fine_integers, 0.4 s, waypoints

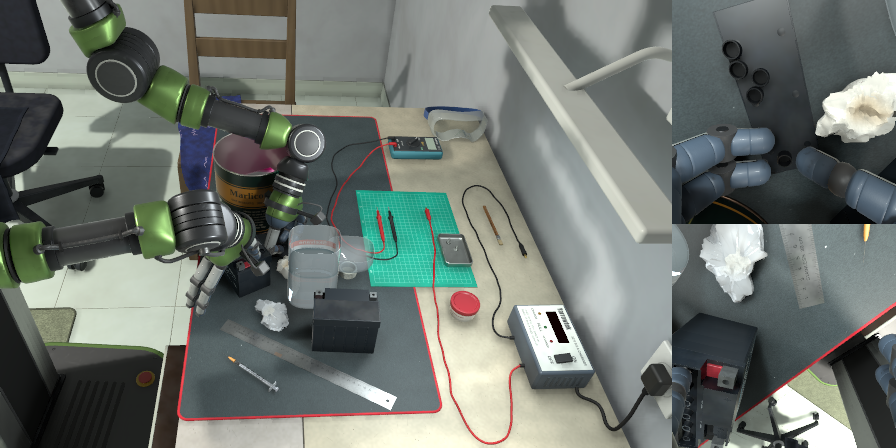R 417 -23 91, -11 14 -98, -59 -81 -5, 126, tips 0 -76 145, 12 74 147, -12 74 146. L 506 145 5, 0 0 -100, -47 -88 -1, 14, tips 0 16 129, 12 -15 131, -12 -15 131. Base. Camera 555 -709 862, 5 74 -67, 100 0 7
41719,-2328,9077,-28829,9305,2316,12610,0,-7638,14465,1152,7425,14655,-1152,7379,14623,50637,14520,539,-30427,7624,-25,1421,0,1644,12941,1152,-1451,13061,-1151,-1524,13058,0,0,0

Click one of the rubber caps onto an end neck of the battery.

41612,-2362,9989,-28971,9354,2425,12610,0,-7140,14662,1151,7371,14609,-1152,7369,14631,50649,14523,528,-30428,7625,-22,73,0,870,12944,1152,-707,13073,-1151,-777,13065,9,0,0
